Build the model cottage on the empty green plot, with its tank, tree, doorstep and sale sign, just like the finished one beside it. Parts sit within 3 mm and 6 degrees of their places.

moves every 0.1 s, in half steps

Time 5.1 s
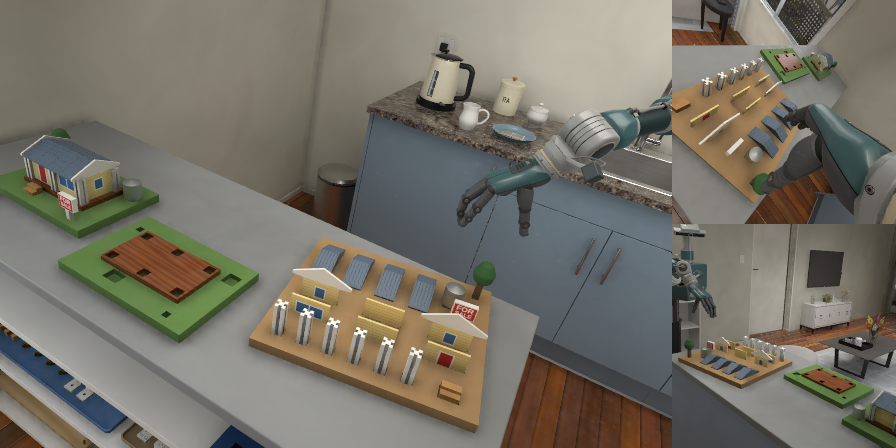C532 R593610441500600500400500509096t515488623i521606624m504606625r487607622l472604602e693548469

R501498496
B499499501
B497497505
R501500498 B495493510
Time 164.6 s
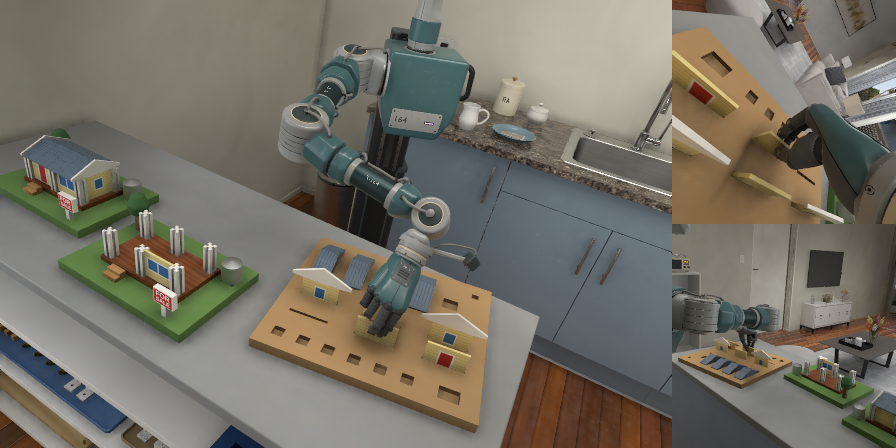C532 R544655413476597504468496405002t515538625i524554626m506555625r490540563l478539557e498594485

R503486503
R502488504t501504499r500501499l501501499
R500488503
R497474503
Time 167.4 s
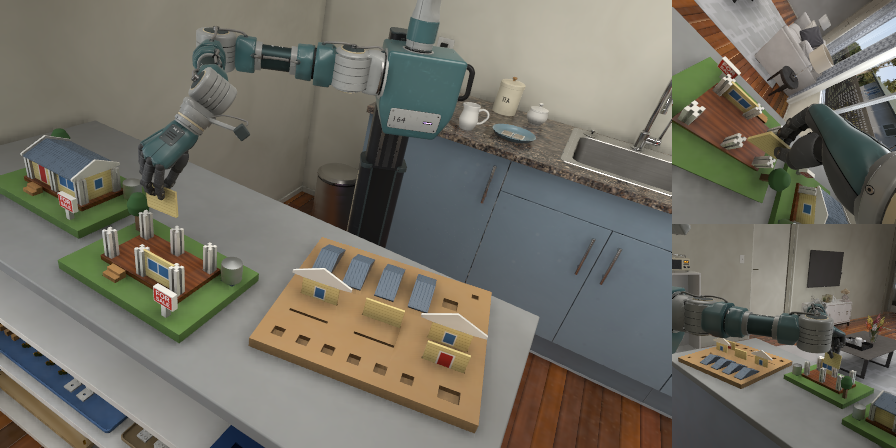C532 R430627463478597509451497413002t515538625i524554626m506556626r490541562l479540556e438579562

R491518508499502502500
R503514503
R504508501
hold
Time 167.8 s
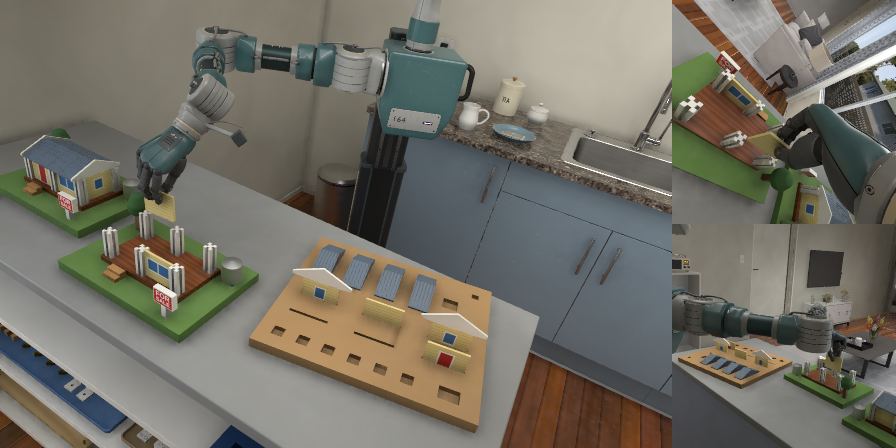C532 R430630463477597509451496413002t515538625i524554626m506556626r490541562l479540556e438579563

hold
hold
R503498503
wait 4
R503500503
R503502503502502501500
R503504503500502503500
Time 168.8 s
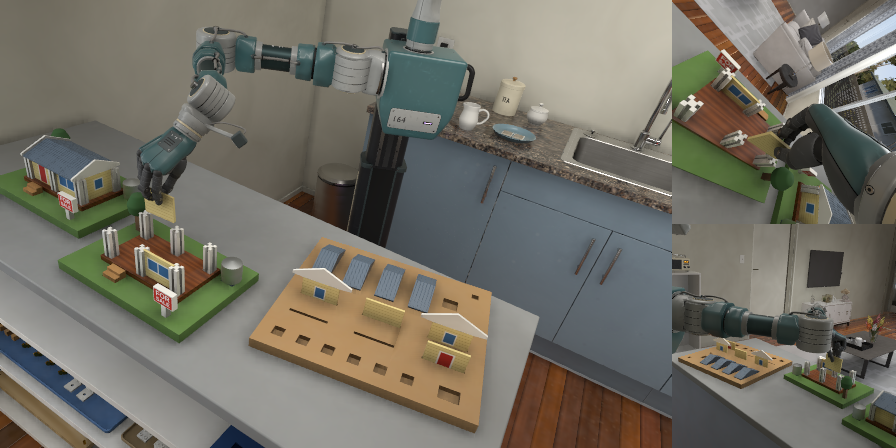C532 R430630463477597509450496413002t515538625i524554626m506556626r490541562l479540556e438579562

R503506503500502503500
R505506504500502503500
R506504502500504503500
R504506501500504503500
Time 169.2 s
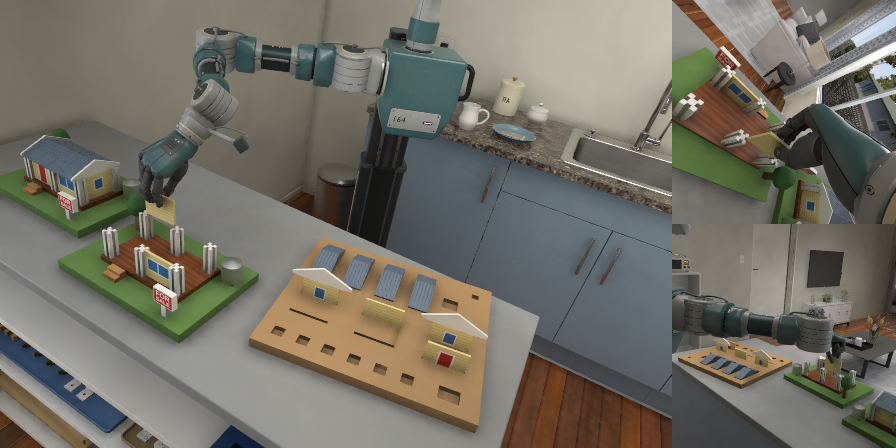C532 R431632464475596510448495415002t515538625i524554626m506556626r490541562l479540556e438579562

R503508503
R502510504
R502510504
R503510503
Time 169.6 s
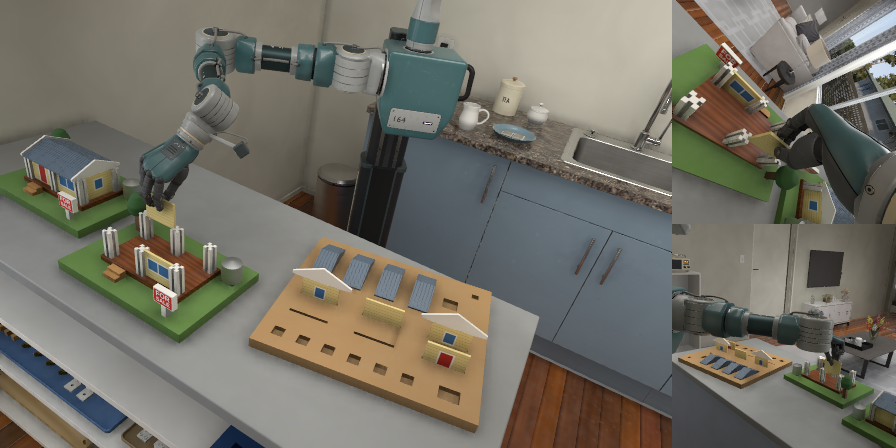C532 R431634464475596510448495415002t515538625i524554626m506556626r490541562l479540556e438579561

R502508501
R502506501
hold
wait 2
R503500503
